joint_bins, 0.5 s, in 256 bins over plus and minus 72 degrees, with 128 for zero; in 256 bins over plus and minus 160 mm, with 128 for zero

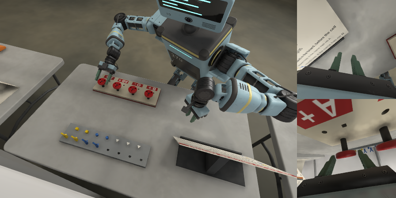R joints 95 75 -82 120 -149 30 52, 572 -300 78, 78 33 -53, -39 92 -1, 69. L joints 144 65 -101 126 -79 92 -140, 417 290 172, 0 1 -100, -34 -94 -1, 30. Torso joints 318. Base. Camera 853 395 788, -46 -42 -79, -72 69 6

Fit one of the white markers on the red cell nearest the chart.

157 132 110 124 192 124 67 138 123 112 127 112 126 123 150 69 128 128 128 128
